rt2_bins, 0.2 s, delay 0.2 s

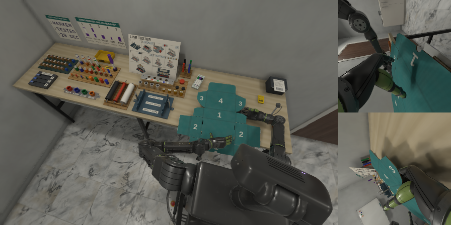R 613 -126 888, -3 95 31, 52 28 -81, 96, tips 15 -12 123, 21 106 124, 4 106 125, -12 107 122, -28 104 102. L 383 -9 837, 83 -14 -54, 12 99 -7, 96, tips 15 12 123, 21 -106 124, 4 -106 125, -13 -107 122, -28 -104 102. Base. Camera -34 202 1783, 47 15 -87, 27 -96 -2

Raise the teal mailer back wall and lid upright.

0 128 128 128 128 128 128 0 128 128 128 128 128 128 128 128 128 128 128 128 128 128 128 142 127 127 124 110 112 0 128 128 128 128 128 128 128 128 128 128 128 128 128 128 128 128 128 128
